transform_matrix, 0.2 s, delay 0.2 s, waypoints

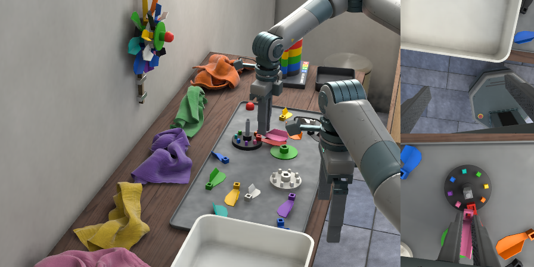R 580 -394 64, 0 0 -100, -44 -90 0, 15. L 492 232 227, 0 0 -100, 0 -100 0, 128. Camera 720 1313 1048, 2 -86 -51, -100 -3 0
right matrix: 0.900 -0.436 0.000 0.580 -0.436 -0.900 0.001 -0.394 -0.001 0.000 -1.000 0.064; gripper: 0.015
left matrix: 1.000 0.000 -0.001 0.492 0.000 -1.000 0.002 0.232 -0.001 -0.002 -1.000 0.227; gripper: 0.128

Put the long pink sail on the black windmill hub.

right matrix: 0.660 -0.751 -0.001 0.596 -0.751 -0.660 0.001 -0.378 -0.001 0.000 -1.000 0.056; gripper: 0.000
left matrix: 1.000 0.000 0.000 0.492 0.000 -1.000 0.001 0.232 0.000 -0.001 -1.000 0.227
